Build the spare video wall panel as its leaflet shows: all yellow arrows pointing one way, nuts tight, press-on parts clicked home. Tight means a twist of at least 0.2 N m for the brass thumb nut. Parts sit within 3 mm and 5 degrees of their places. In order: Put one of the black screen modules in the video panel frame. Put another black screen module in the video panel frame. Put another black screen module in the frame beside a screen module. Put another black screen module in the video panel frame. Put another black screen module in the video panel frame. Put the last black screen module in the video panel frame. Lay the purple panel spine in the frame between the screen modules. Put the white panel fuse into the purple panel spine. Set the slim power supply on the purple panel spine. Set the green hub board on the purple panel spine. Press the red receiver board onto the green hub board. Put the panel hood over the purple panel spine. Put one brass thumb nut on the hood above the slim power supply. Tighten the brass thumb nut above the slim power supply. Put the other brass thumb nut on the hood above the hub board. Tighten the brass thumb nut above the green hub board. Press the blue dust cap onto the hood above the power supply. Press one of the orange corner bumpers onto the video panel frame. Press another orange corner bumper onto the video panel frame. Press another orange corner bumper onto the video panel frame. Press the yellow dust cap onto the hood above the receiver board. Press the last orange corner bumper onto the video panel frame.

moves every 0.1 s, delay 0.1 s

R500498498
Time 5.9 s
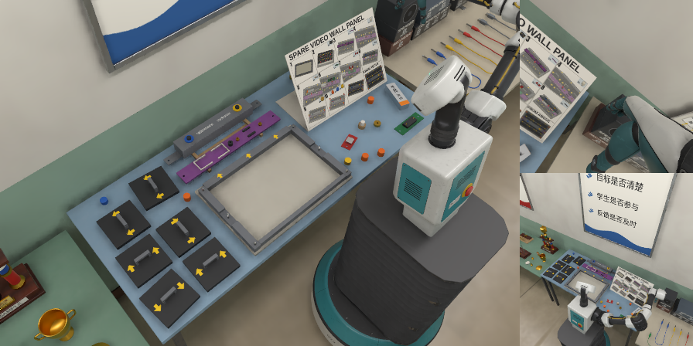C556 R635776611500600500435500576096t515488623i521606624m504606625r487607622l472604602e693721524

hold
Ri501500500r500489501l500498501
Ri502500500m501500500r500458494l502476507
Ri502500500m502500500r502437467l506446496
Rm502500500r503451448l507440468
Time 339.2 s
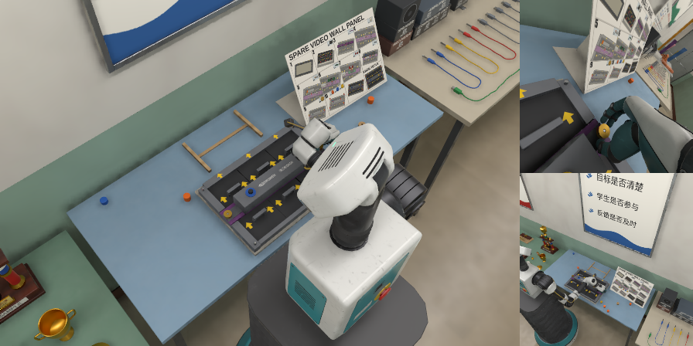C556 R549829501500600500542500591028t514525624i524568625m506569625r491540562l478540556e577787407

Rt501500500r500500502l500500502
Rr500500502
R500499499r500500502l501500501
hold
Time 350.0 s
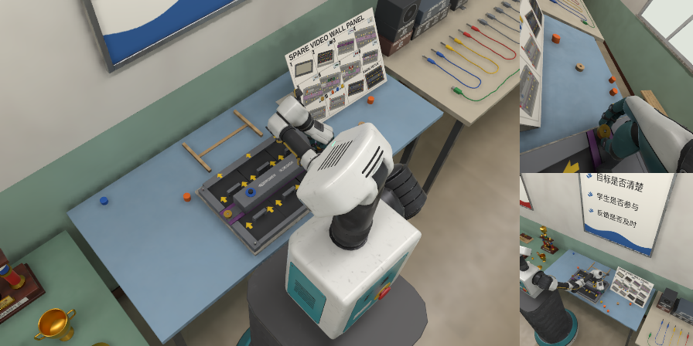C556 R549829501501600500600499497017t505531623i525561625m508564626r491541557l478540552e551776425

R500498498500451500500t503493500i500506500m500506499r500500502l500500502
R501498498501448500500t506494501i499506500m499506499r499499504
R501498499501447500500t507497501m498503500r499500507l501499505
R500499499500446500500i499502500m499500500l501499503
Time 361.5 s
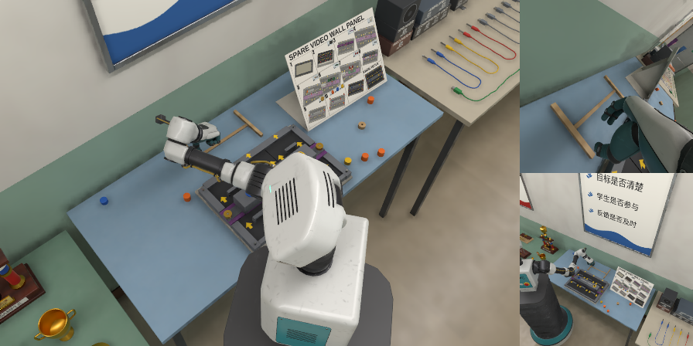C556 R440821489501600496548503587040t514519625i524574625m506575625r490540566l479539560e491774421

B512514573
B511513571
B511512567
B510510559
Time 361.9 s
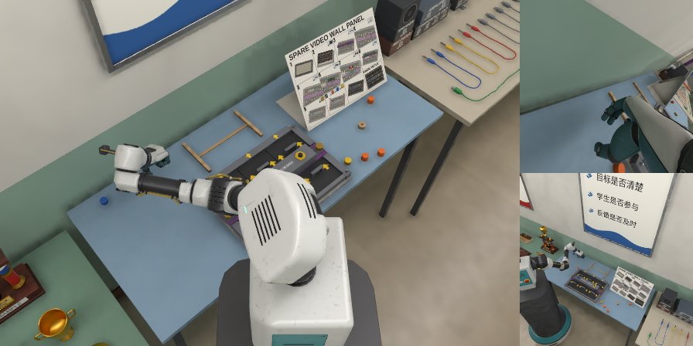C556 R402821464503600496528503596040t514519625i524574625m506575625r490540566l479539560e467774409

B508509550
B506507537
B504504523
hold
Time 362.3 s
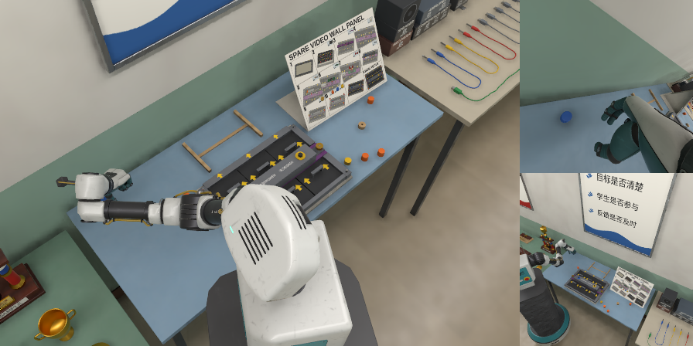C556 R381821445503600497515503599040t514519625i524574625m506575625r490540566l479539560e454774400

hold
hold
hold
hold
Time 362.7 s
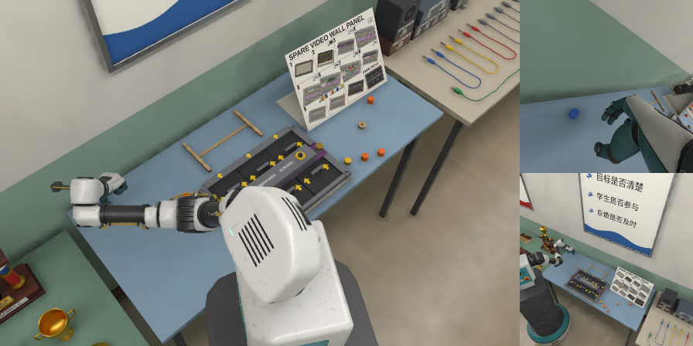C556 R380821444503600497515503599040t514519625i524574625m506575625r490540566l479539560e454774400

hold
hold
hold
R501498500500499500500
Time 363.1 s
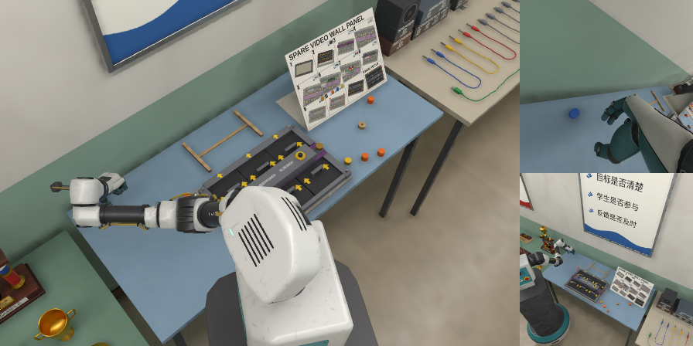C556 R380821444503600497515503599040t514519625i524574625m506575625r490540566l479539560e454774400

R499499500500495500500
R496501500500489501500
R493503502499483501500
R490503504499478501500
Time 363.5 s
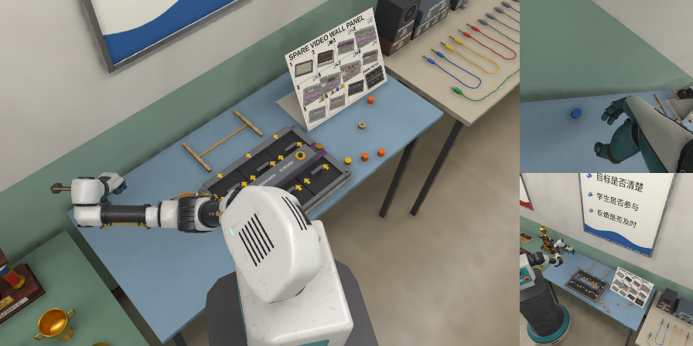C556 R379822444503600497504503600040t514519625i524574625m506575625r490540566l479539560e456774402

R490503504500476501500
R491504502500475501500
R493505498500475500500
R495504496501476500500
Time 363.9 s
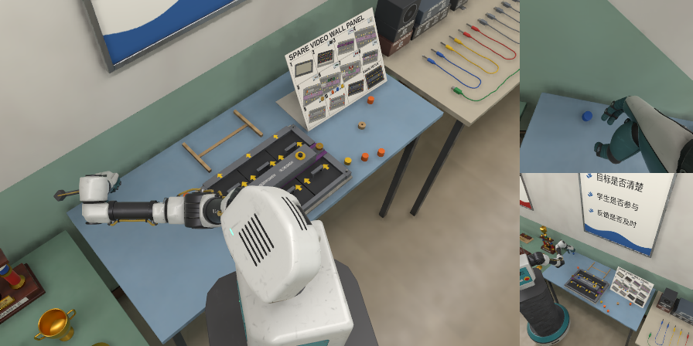C556 R374824446504600497469504595040t514519625i524574625m506575625r490540566l479539560e461774405

R493503501501476501500
R490500508501478503500
R489496513500484503500
R491493515500491503500
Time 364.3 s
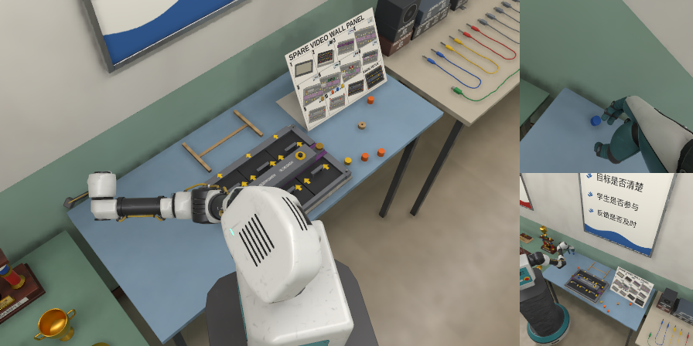C556 R371826448503600500440502580040t514519625i524574625m506575625r490540566l479539560e463773410

R494494510500496503500
hold
hold
hold
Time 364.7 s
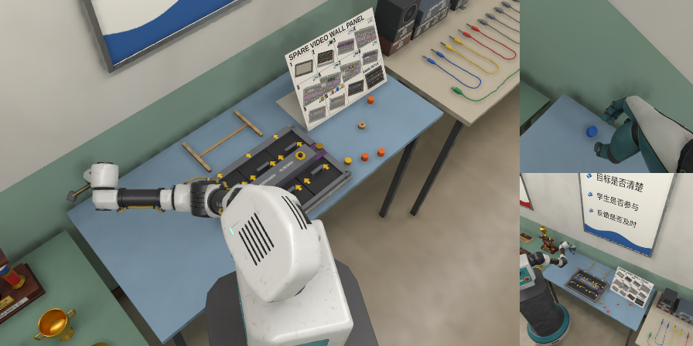C556 R368825451500600499435501576040t514519625i524574625m506575625r490540566l479539560e463772411

hold
R498507501
R495515504501499500500
R495521503
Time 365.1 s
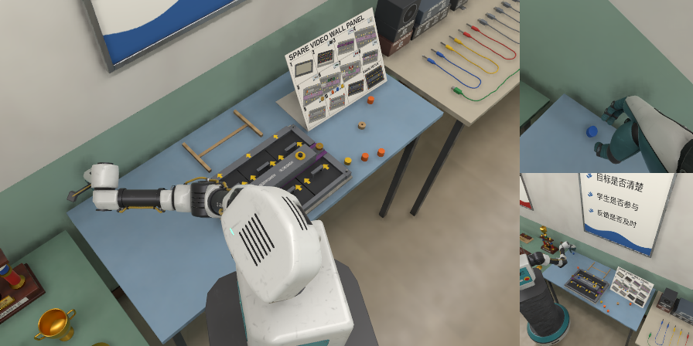C556 R368827452500600499435500576040t514519625i524574625m506575625r490540566l479539560e461772409

R497522502
R499521500
R500515500
R501508499
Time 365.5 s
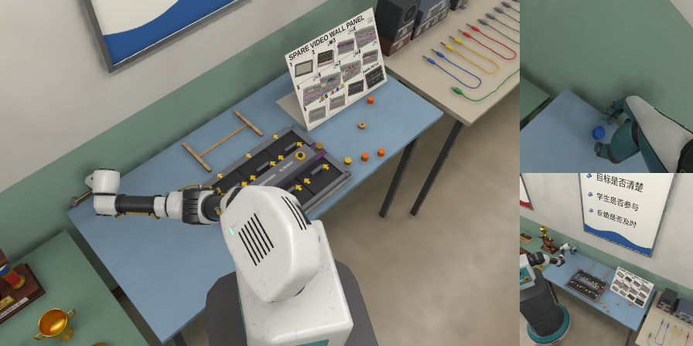C556 R366836453500600500434500575040t514519625i524574625m506575625r490540566l479539560e456772405

hold
hold
hold
hold
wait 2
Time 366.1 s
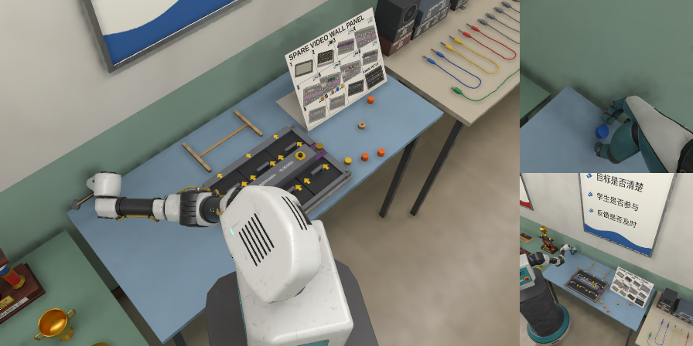C556 R366838453500600500434500575040t514519625i524574625m506575625r490540566l479539560e456772404

R501497499
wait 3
Rt501506500i500496501m500495500
hold
Rt500506500i500495500m500495500
Rt500505500i500493500m500495500
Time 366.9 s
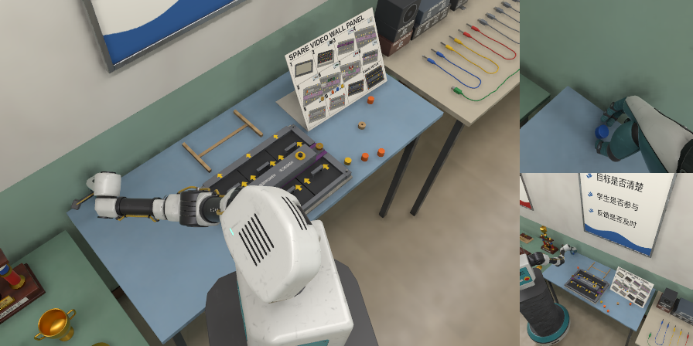C556 R366838453500600500434500575030t515525625i524570626m506570625r490540566l479539560e456772404

Rt500505500i500493500m500495500
Rt500505500i500494500m500495500
Rt500505500i500493500m500495500
Rt500500499i500498499m500495499
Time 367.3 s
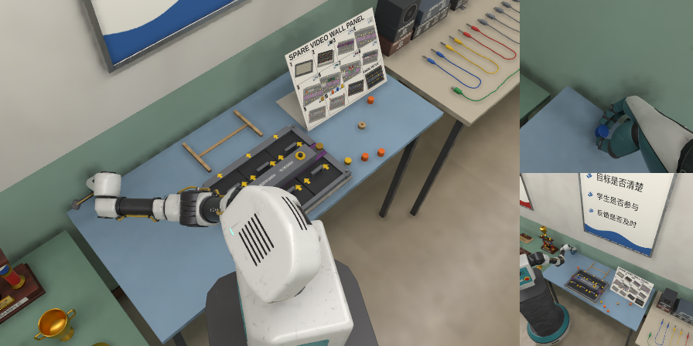C556 R366838453500600500434500575020t515529625i524563626m506564626r490540566l479539560e456772404

Rt501506498i499496498m500498499
Rt502516495i499493497m500496497r500500498l500500498
Rt502524493i498490497m500493497r500500497
Rt502524492i498488496m500491496l501500497
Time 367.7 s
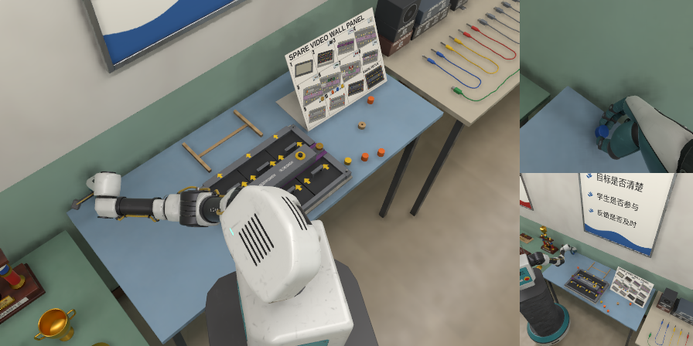C556 R366838453500600500434500575017t515531624i524563625m506563625r490540564l479539558e456772404

R501492499r500500497
R501483499i498487496m499490496r500500497l501500497
R503473498500501500500r500500497
R507465494r500500497l500500498
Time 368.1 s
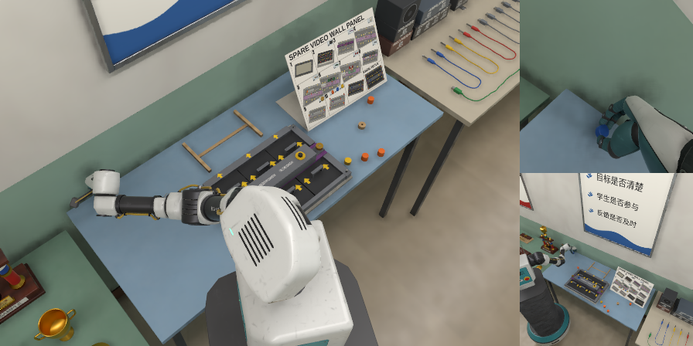C556 R366832453500600500435500576016t515532624i525563626m505563625r491540561l480539555e459772407

R515465486500503500500m500490496r500500497l500500498
R525471474500505500500
R532477466500507500500r499501498l500501498
R535478464499508500500
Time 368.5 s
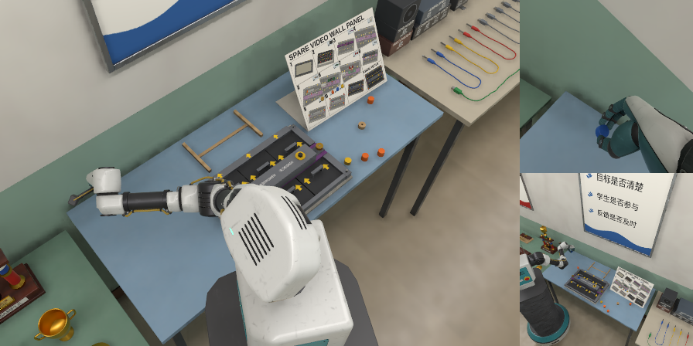C556 R375820444499600501440499580016t515531624i525562626m506563625r491540558l479540553e472773414

R535478464499508499500
R535479464500508499500t503522492r500501499l500501499
R533480465500508499500
R532481467499508499500
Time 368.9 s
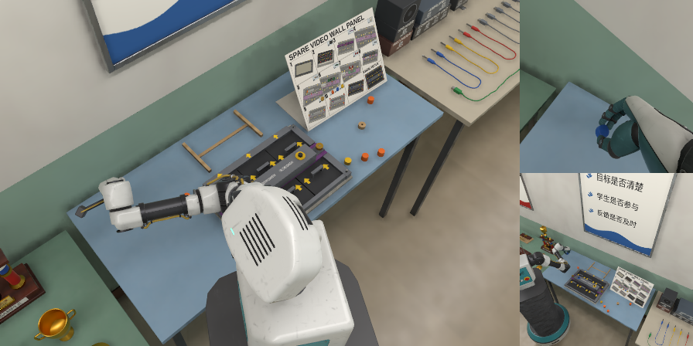C556 R389812429499600501450499586016t515532624i525562626m506563625r490541557l478541551e483775416

R527484472499506499500r500502499l500501500
R520487478499505499500
R512492486
R505496494
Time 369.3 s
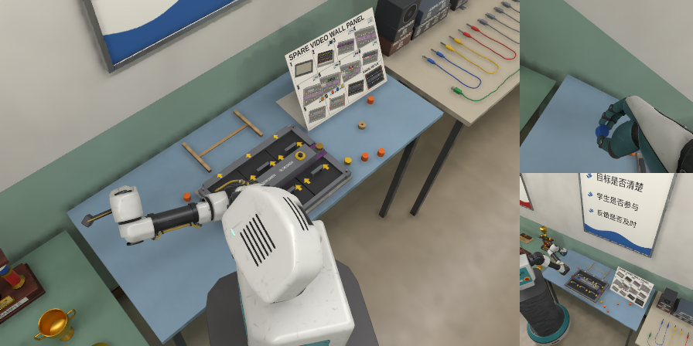C556 R398806420500600500456500590016t515532624i525562626m506563625r490543556l478542551e487777413

hold
R500499499
hold
hold
hold
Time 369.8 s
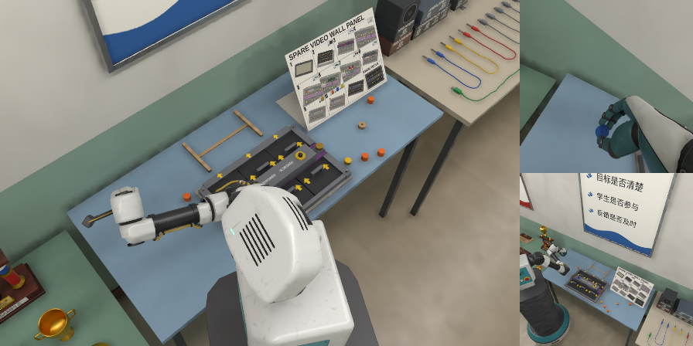C556 R399806420500600500456500590016t515532624i525562626m506563625r490543556l478542551e487777413

R499499498
R499500497
hold
hold
hold
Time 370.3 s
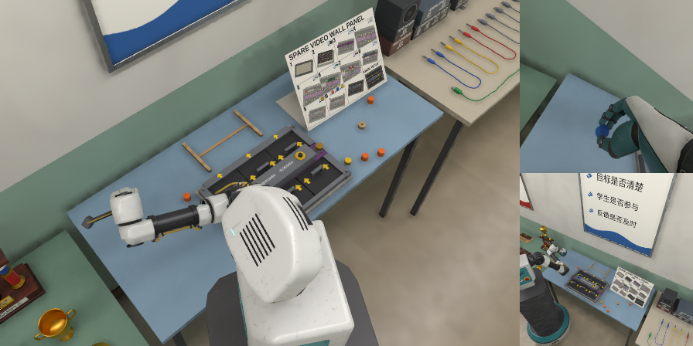C556 R398807419500600500456500590016t515532624i525562626m506563625r490543556l478542551e486778412

Ri497486495 B497500498
B488500493
B476500486
B463500478
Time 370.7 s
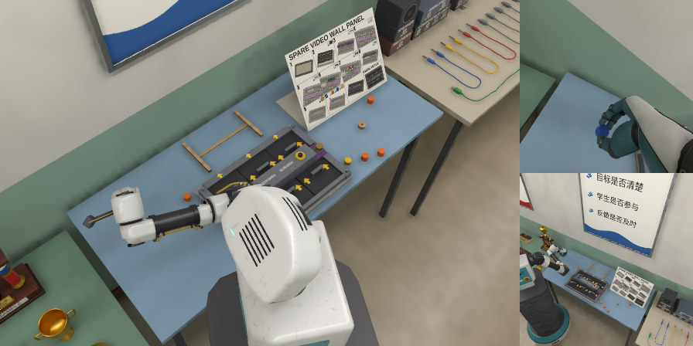C556 R402807421501600500457501590016t515532624i524562626m506563625r490543556l478542551e494778414

B453500472
B445500467
B439500464
B438501463
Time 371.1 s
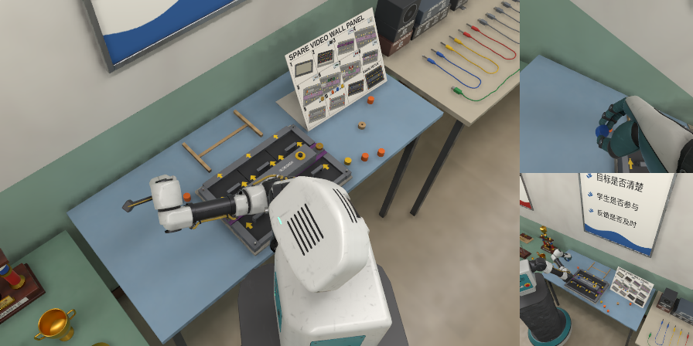C556 R434807434500600500466500594016t515532624i524562626m506563625r490543556l478542551e526778419

B438501463
B443500466
R497499499 B449500469
B458501475
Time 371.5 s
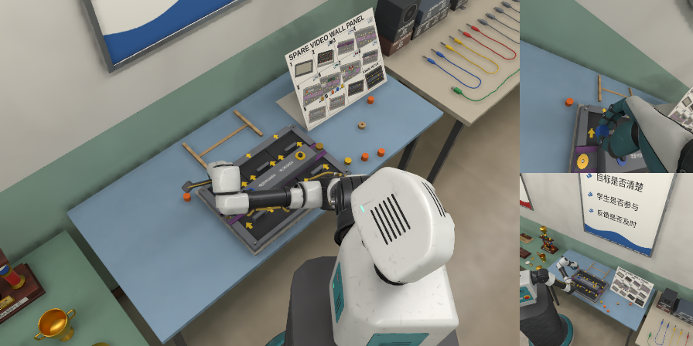C556 R473806445500600500476500597016t515532624i524562626m506563625r490543556l478542551e560778420

B469500482
B481500488
hold
hold
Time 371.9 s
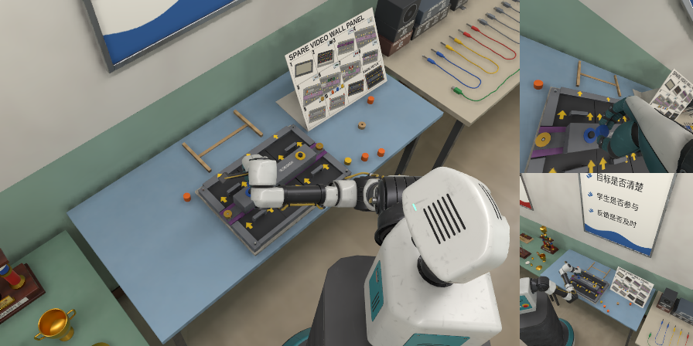C556 R491806449500600500481500598016t515532624i524562626m506563625r490543556l478542551e572779419

hold
hold
hold
hold
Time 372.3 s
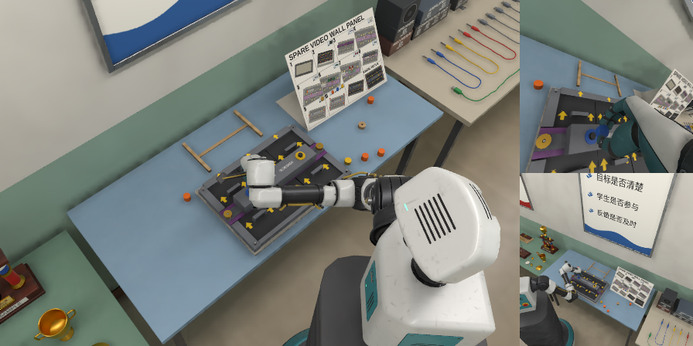C556 R489807449500600500481500598016t515532624i524562626m506563625r490543556l478542551e573778419

hold
hold
hold
R494499500
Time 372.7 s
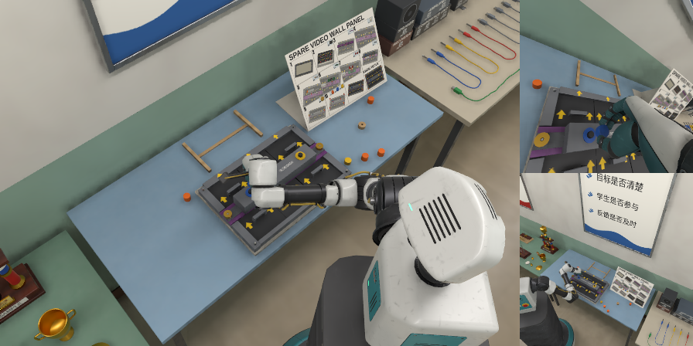C556 R490806449500600500481500598016t515532624i524562626m506563625r490543556l478542551e573778419

R490499500
R492498499
hold
hold
